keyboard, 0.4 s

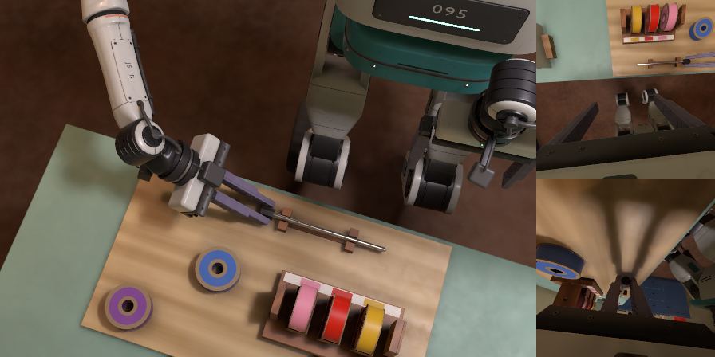R -5 1243 367, 73 64 -24, 31 0 95, 21. L 283 1028 368, 0 100 0, -97 0 22, 128. Camera 1272, 0 95 32, 100 0 0

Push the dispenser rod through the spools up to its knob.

R> a14 r16 w2 x21
